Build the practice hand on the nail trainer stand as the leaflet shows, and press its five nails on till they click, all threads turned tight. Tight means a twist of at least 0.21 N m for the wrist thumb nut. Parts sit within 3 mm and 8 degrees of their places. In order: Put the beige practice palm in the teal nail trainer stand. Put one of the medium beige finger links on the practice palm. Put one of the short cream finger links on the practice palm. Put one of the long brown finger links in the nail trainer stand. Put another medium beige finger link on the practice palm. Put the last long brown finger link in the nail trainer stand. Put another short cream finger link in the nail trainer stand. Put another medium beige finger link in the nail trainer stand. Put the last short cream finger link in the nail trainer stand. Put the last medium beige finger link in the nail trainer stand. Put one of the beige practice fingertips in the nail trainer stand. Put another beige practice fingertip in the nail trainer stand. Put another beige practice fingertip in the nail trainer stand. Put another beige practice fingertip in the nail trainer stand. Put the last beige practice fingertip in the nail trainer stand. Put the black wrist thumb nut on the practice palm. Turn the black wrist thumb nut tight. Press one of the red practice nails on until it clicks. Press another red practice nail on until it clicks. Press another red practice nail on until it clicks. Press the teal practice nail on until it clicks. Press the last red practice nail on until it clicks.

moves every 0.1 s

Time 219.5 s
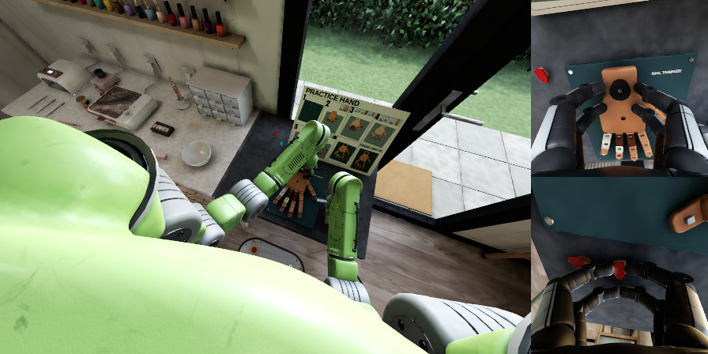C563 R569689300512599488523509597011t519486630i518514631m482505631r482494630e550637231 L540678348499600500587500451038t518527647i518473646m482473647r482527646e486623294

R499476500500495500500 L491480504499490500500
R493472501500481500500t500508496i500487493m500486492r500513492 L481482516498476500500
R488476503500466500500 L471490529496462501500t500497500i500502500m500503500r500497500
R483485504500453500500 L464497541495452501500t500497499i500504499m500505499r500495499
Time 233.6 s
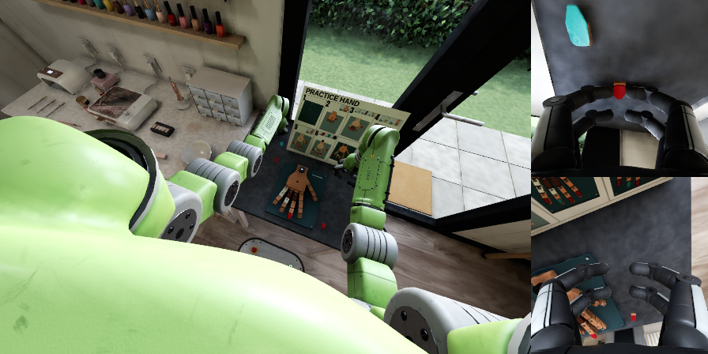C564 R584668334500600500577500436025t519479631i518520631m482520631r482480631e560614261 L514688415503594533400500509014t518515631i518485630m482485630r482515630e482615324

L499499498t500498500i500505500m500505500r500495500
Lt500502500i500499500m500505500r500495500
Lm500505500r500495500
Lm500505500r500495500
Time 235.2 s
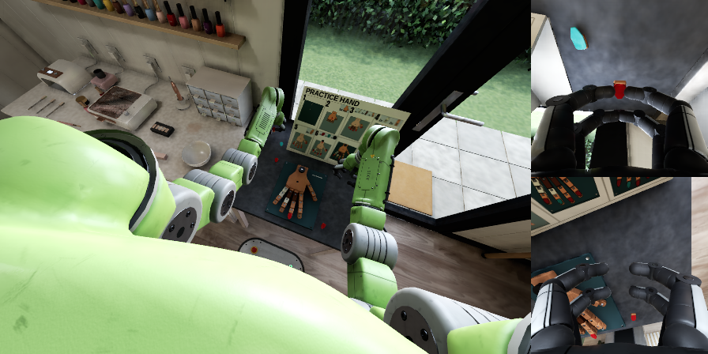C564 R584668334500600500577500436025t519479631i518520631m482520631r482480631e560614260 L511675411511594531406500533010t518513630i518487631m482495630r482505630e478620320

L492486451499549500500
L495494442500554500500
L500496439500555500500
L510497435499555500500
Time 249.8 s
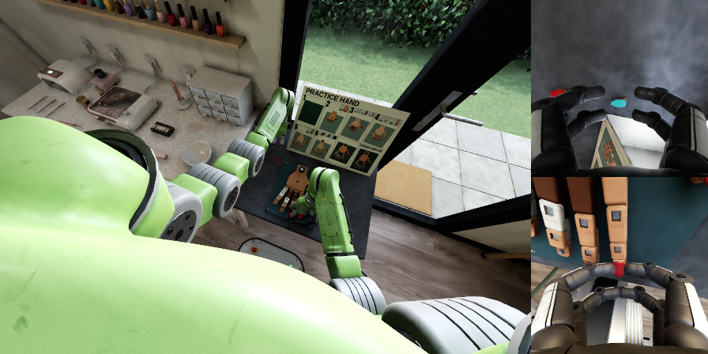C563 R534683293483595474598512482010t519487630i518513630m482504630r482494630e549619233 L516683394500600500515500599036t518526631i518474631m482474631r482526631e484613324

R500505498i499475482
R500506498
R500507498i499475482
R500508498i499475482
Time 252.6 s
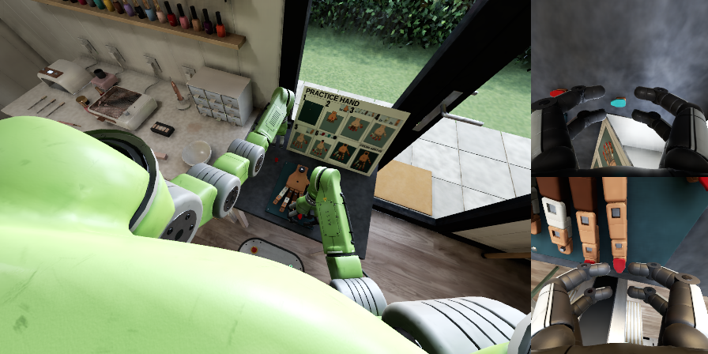C563 R534682293483595473598512482022t519481631i518519630m482518630r482482631e549619232 L516683395500600500515500599036t518526631i518474631m482474631r482526631e484613324

R503479501501500499500 L501518497500496500500t500495500i500503500m500503500r500497500
R513475504505501497500 L501519497t500493500i500505500m500505500r500495500
R524476507509501495500e501495492 L500514498i500505500m500505500r500495500
R532479510511501493500e501498491 Li500505500m500505500r500495500
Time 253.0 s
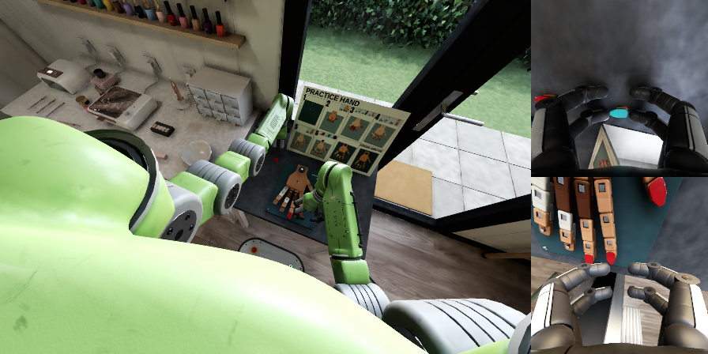C563 R541671296488598482598509482022t519481631i518519630m482518630r482482631e549615230 L516690394500600499512501599025t518519631i518479631m482479631r482521631e485613325

R536482512512501491500e500502492 L499502498i500505500m500505500r500495500e500501500
R535485512512501491500e500506493 Lt500499500i500505500m500502500r500498500e500497501
R529490509510500493500e499507494 Lt500498500i500505500m500499500r500500499
R520498506507500495500e500508497 Lt500497500i500505500r500500499e500499501
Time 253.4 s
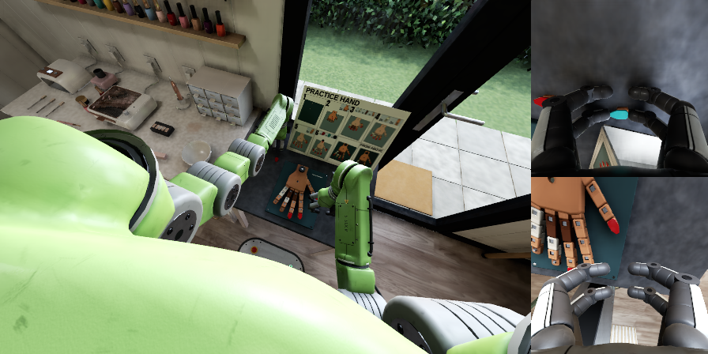C563 R555666301497600498598502482022t519481631i518519630m482518630r482482631e549616227 L516689394500600500512500599017t518518631i518484631m482479631r482520631e484613325

R512504504504500497500 Lt500496500i500505500m500500499
R505504502502500498500 L500499500i500505500
R501501500 Lt500497500
Lt500497500
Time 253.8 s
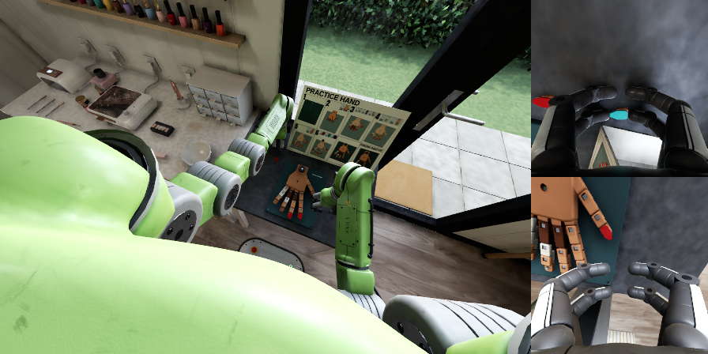C563 R557667302500600500598500482022t519481631i518519630m482518630r482482631e549618226 L516689394500600500512500599008t518513631i518490631m482479630r482520631e485613325

Lt500497500
Lt500499500
Lt500501498i500503498m500504498r500496498
Lt500499497i500506496m500507497r500493497
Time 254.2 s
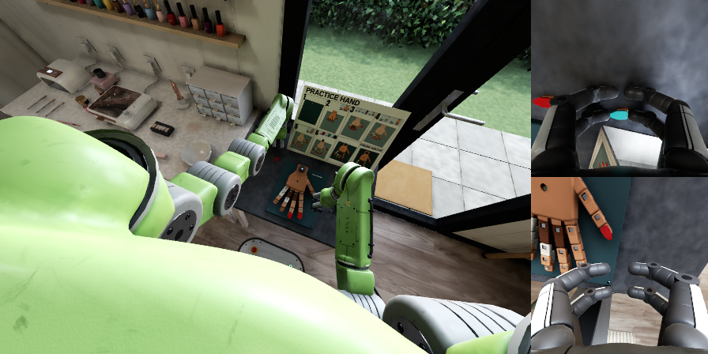C563 R557667302500600500598500482022t519481631i518519630m482518630r482482631e549618226 L516689394500600500512500599005t518512630i518491630m482480630r482519630e485613325

Li500506497
Lt500498499m500506498
hold
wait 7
L498499498
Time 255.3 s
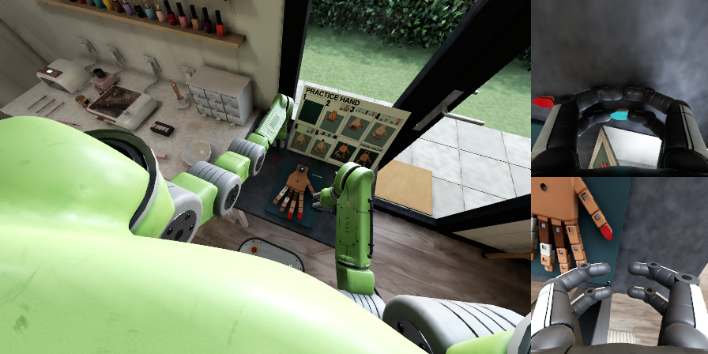C563 R557667302500600500598500482022t519481631i518519630m482518630r482482631e549618226 L516689394500600500512500599000t518510628i518496628m482481630r482519630e485613325

L493499497
L486499497
L479499495
L473499494
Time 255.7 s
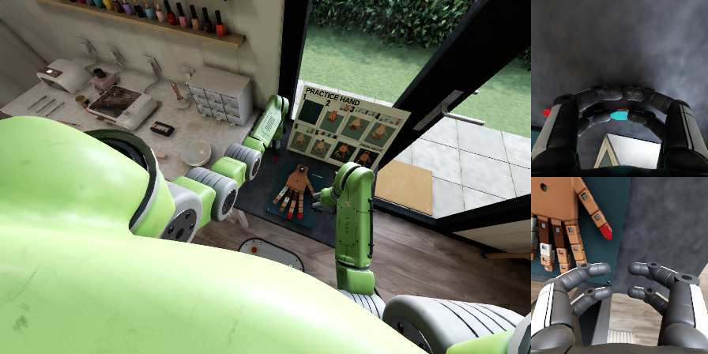C563 R557667302500600500598500482022t519481631i518519630m482518630r482482631e549618226 L510689393500600500512500599000t518510628i518496628m482481630r482519630e481616322

L471499493500499500500
L473499493
L478500494500500500500
L484500496
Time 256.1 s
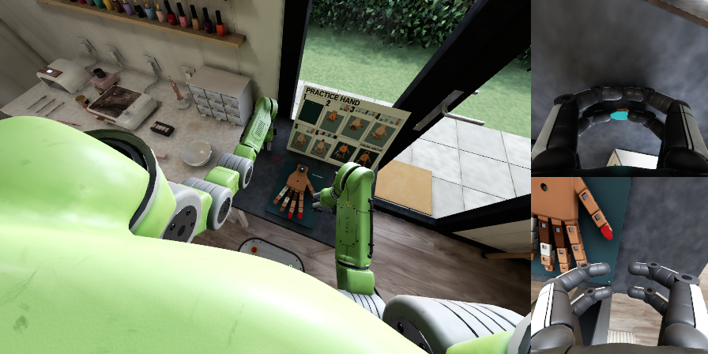C563 R557667302500600500598500482022t519481631i518519630m482518630r482482631e549618226 L500689391501600500511499599000t518510628i518496628m482481630r482519630e475621318

L492499498t500504501i500495501m500502499r500497498
Lt500511503i500485503m500497500r500503500
Lt500514502i500480503m500494501r500507501
Lt500511501i500483502m500494501r500507501
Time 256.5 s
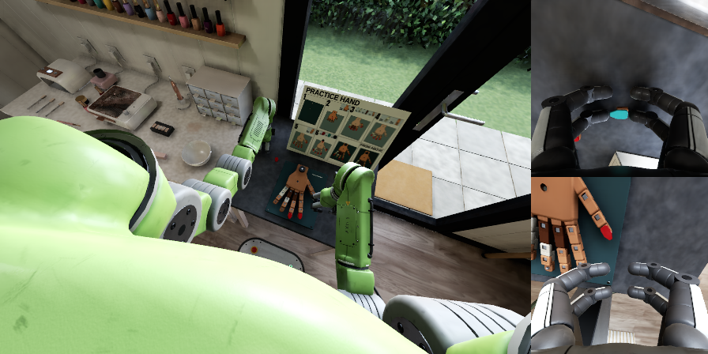C563 R557667302500600500598500482022t519481631i518519630m482518630r482482631e549618226 L498689390500600500511500599026t518522631i518481630m482477630r482523630e474622317

hold
Lr500502500
hold
hold
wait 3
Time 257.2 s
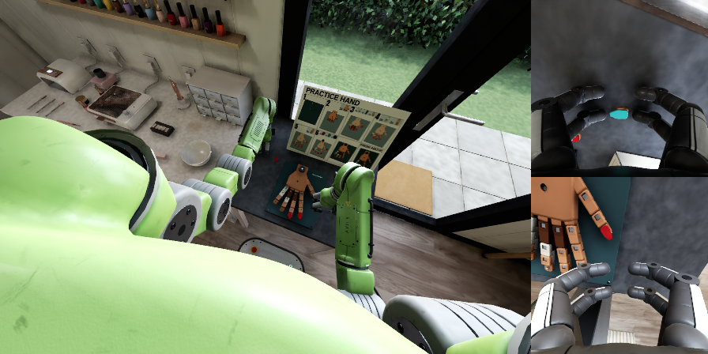C563 R557667302500600500598500482022t519481631i518519630m482518630r482482631e549618226 L498689390500600500511500599036t518526631i518474631m482474631r482526631e474622317

L500487498500504500500
L501476497500511499500
L504476496500525498500
L505485493498539497500t500495500i500503500m500503500r500497500
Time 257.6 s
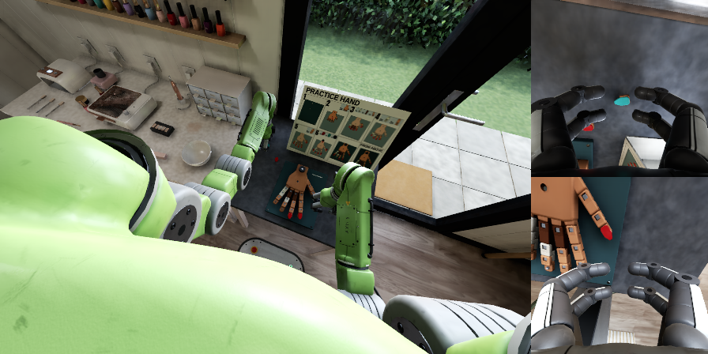C563 R557667302500600500598500482022t519481631i518519630m482518630r482482631e549618226 L500682390502600500535499594036t518526631i518474631m482474631r482526631e474621316

L505491493497550496500i500505500m500505500r500495500
Re500499501 L505494493497555496500i500505500m500505500r500495500e502495506
L505495494496556497500t500499499i500502499m500502499r500498499e504492509
L504496495496555498500t500501500i500502500m500501500r500498500e506489511
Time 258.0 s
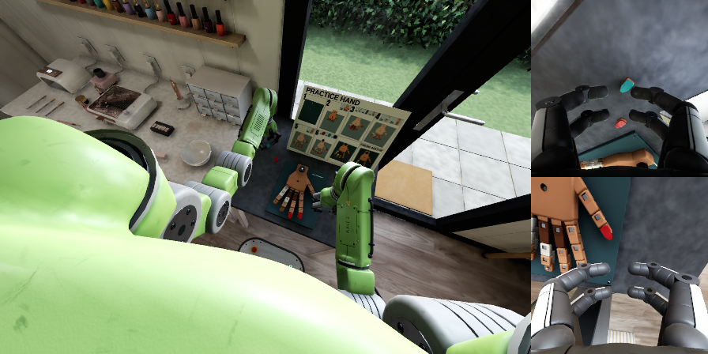C563 R557667302500600500598500482022t519481631i518519630m482518630r482482631e549618226 L502680387504600492590500543027t518521630i518479630m482479630r482521630e475619318

L503496498496549498500i500502499m500502499r500498499
L502499498496540499500t500499499i500506498m500506498r500494498
L501502499498528500500t501500500i500501500m500501500r500499500
L501505499499517500500t500499500i500499501m500499501r500501501
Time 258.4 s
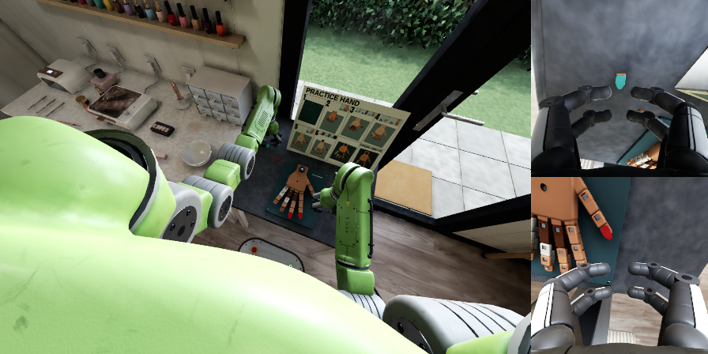C563 R557667302500600500598500482022t519481631i518519630m482518630r482482631e549618226 L502680386499599487600500493024t519521630i518482630m482482629r482518630e477614322

L500505499500508500500
L500501499500503500500
hold
hold
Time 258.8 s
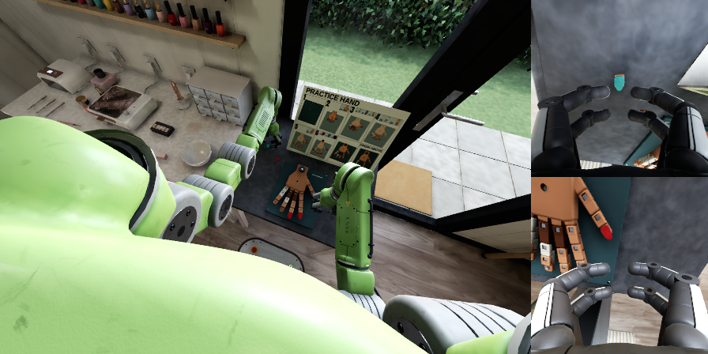C563 R557667302500600500598500482022t519481631i518519630m482518630r482482631e549618226 L503681386498599486599500488025t518521630i518480631m482480630r482520630e478614322

L499508499500499500500
L499516498t500497500i500503500m500503500r500497500
L499517498t500495500i500505500m500505500r500495500
L500513499t500495500i500505500
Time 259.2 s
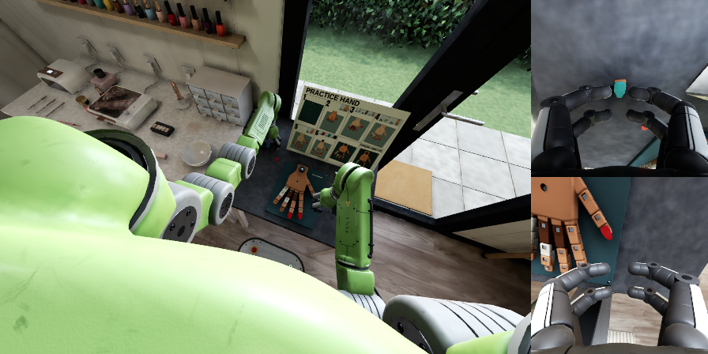C563 R557667302500600500598500482022t519481631i518519630m482518630r482482631e549618226 L502687386498599486599500489018t518517630i518483631m482483630r482517631e478615322

L500507499t500496500i500505500m500505500r500495500
Li500505500m500505500r500495500
Lt500497500i500505500m500505500r500495500
Lt500502500i500499500m500505500r500495500
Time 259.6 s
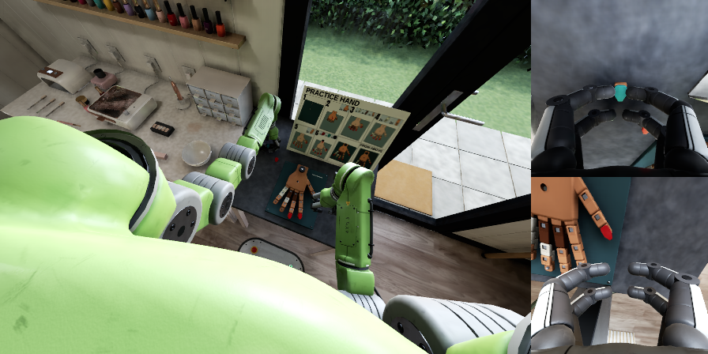C563 R557667302500600500598500482022t519481631i518519630m482518630r482482631e549618226 L502688386499599486599500489012t518515631i518487631m482489630r482511631e478615323

Lm500505500r500495500
Li500499499m500505500r500495500
Lm500505500r500495500
Lt500496499i500506498m500503498r500497498
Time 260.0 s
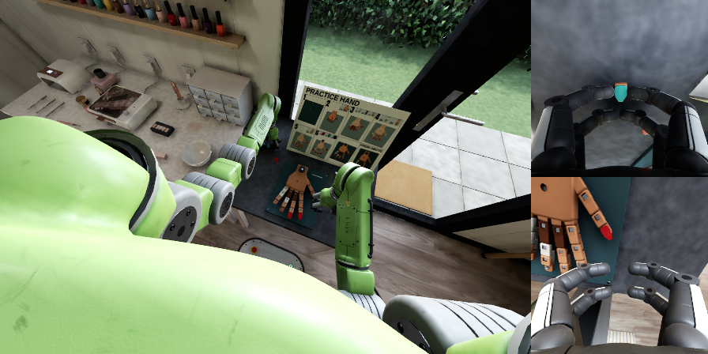C563 R557667302500600500598500482022t519481631i518519630m482518630r482482631e549618226 L502688386499599486599500489015t518517630i518486630m482493631r482507631e478615322

Lt500492497i500510495m500508494r500492494
Lt500498500i500500501m500501499r500499499
Lt500497499i500503498m500505498r500495498
Lt500494497i500508495m500510495r500490495
L500498499t500492496i500512493m500513493r500487493
